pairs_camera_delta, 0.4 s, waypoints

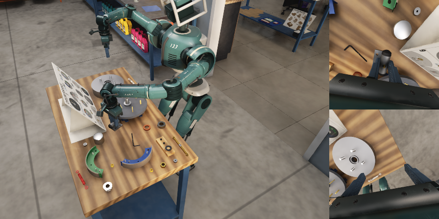R -387 -396 1555, 0 75 67, -19 -65 73, 110. L -266 69 1205, -1 74 67, -77 -43 46, 23. Base. Camera 947, 1 -75 -67

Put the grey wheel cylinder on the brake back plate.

R: position x=+0 y=-1 z=-1 | L: position x=-12 y=-72 z=+56 rotation rx=+0.4 ry=-25.6 rz=-23.4 grip=-23 | base forward=+0 left=+0 turn_left=+0.0
